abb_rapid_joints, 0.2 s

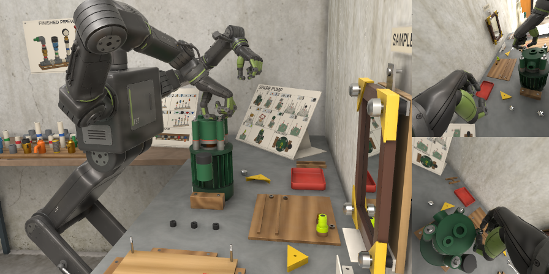R joints 135 32 -110 128 88 -57 73, 371 -29 259, -1 0 -100, 89 45 -1, 8, tips 17 31 107, 18 63 108, 7 43 74, -10 40 66, -22 39 59. L joints 115 86 -80 114 118 -75 4, 371 296 338, 0 -26 -97, -82 55 -15, 8, tips 18 -30 106, 18 -64 108, 6 -44 74, -10 -40 66, -22 -39 60. Torso joints 325. Base. Camera 723 -1034 487, -36 90 -25, 93 36 -5
T_ROB_R: MoveAbsJ [135.5,31.9,-110.0,128.3,88.1,-57.4,73.0], vmax, fine, tool0;
T_ROB_R: g_MoveTo 7.6;
T_ROB_R: Set_thumb [17.3,30.7,106.8];
T_ROB_R: Set_index [18.0,63.2,108.0];
T_ROB_R: Set_middle [6.7,43.4,74.1];
T_ROB_R: Set_ring [-9.7,40.5,66.0];
T_ROB_R: Set_little [-21.7,39.2,59.2];
T_ROB_L: MoveAbsJ [114.8,86.4,-79.6,114.4,118.5,-75.1,3.9], vmax, fine, tool0;
T_ROB_L: g_MoveTo 8.5;
T_ROB_L: Set_thumb [17.8,-30.3,106.3];
T_ROB_L: Set_index [17.9,-63.9,107.9];
T_ROB_L: Set_middle [6.0,-43.6,74.0];
T_ROB_L: Set_ring [-9.8,-40.1,66.1];
T_ROB_L: Set_little [-21.5,-39.4,60.0];
Set_torso [325.4];
Set_base [0.0,0.0,0.0];

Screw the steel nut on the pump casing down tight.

T_ROB_R: MoveAbsJ [130.1,37.5,-107.6,125.9,94.0,-50.7,46.9], vmax, fine, tool0;
T_ROB_R: g_MoveTo 7.2;
T_ROB_R: Set_thumb [18.1,31.0,106.1];
T_ROB_R: Set_index [17.9,62.9,108.4];
T_ROB_R: Set_middle [6.6,43.5,74.2];
T_ROB_R: Set_ring [-9.7,40.3,65.2];
T_ROB_R: Set_little [-21.6,39.4,59.1];
T_ROB_L: MoveAbsJ [114.7,86.5,-79.6,114.4,118.5,-75.1,3.8], vmax, fine, tool0;
T_ROB_L: g_MoveTo 8.7;
T_ROB_L: Set_thumb [17.7,-30.3,106.6];
T_ROB_L: Set_index [17.9,-63.7,107.8];
T_ROB_L: Set_middle [5.9,-43.7,73.5];
T_ROB_L: Set_ring [-9.8,-40.2,65.8];
T_ROB_L: Set_little [-21.3,-39.4,59.5];
Set_base [0.1,0.1,0.0];
